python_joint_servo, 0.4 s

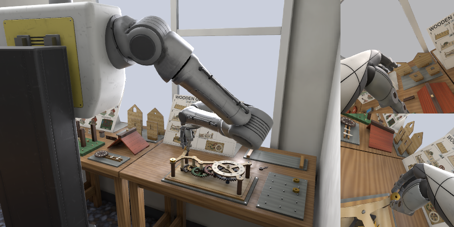R joints 17 48 -47 112 37 -50 14, 538 -211 95, -2 1 -100, 75 66 -1, 15, tips 16 35 134, 26 67 135, 6 67 135, -11 47 60. L joints 80 66 -88 123 47 -65 88, 649 201 370, 0 0 -100, -100 0 0, 104, tips 9 10 133, 25 -112 135, 6 -113 135, -11 -113 131. Torso joints 911. Base. Camera -565 -524 607, 90 32 -29, 33 -94 -2
right.servo_j([0.297, 0.835, -0.814, 1.958, 0.643, -0.876, 0.246])
right.gripper.move(0.015)
right.move_thumb(0.016, 0.035, 0.134)
right.move_index(0.026, 0.067, 0.135)
right.move_middle(0.006, 0.067, 0.135)
right.move_ring(-0.011, 0.047, 0.060)
left.servo_j([1.388, 1.158, -1.540, 2.143, 0.814, -1.142, 1.529])
left.gripper.move(0.104)
left.move_thumb(0.009, 0.010, 0.133)
left.move_index(0.025, -0.112, 0.135)
left.move_middle(0.006, -0.113, 0.135)
left.move_ring(-0.011, -0.113, 0.131)
torso.move(0.911)
base.move(0.000, 0.000, 0.000)

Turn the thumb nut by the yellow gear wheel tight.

right.servo_j([0.116, 0.390, -0.624, 1.915, -0.150, -1.399, 1.006])
right.gripper.move(0.001)
right.move_thumb(0.016, 0.054, 0.128)
right.move_index(0.024, 0.056, 0.132)
right.move_middle(0.006, 0.058, 0.131)
left.servo_j([1.388, 1.156, -1.541, 2.139, 0.814, -1.142, 1.528])
